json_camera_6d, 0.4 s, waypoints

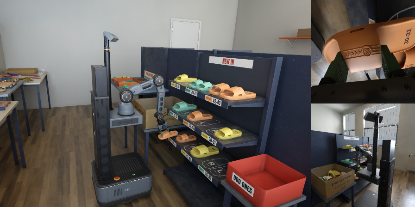R 88 282 1969, 29 88 38, 88 -40 25, 62. Base. Camera 1375, 3 -96 -27
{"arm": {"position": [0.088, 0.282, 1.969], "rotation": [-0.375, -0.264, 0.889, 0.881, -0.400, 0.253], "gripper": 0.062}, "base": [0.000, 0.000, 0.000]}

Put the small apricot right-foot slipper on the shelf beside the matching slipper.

{"arm": {"position": [0.131, 0.289, 1.992], "rotation": [-0.376, -0.264, 0.888, 0.880, -0.403, 0.252], "gripper": 0.052}, "base": [0.000, 0.000, 0.000]}
